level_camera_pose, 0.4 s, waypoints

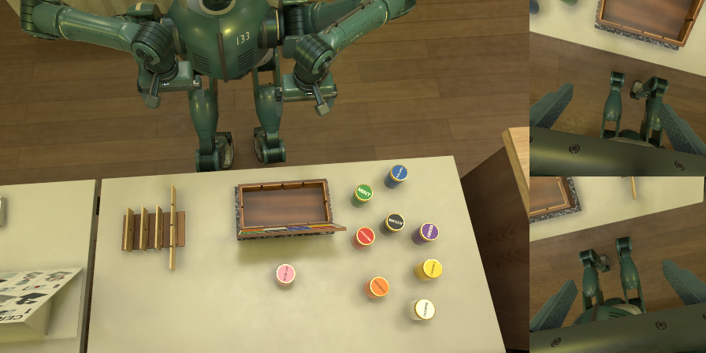R -217 805 503, 0 100 0, -100 0 -8, 110. L 92 831 496, 0 100 0, -100 0 -9, 110. Base. Camera 1929, 0 93 36, 100 0 0
R446701376500600500400500492110 L523708374500600500400500491110 B500500500

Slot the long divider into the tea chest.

B569564496
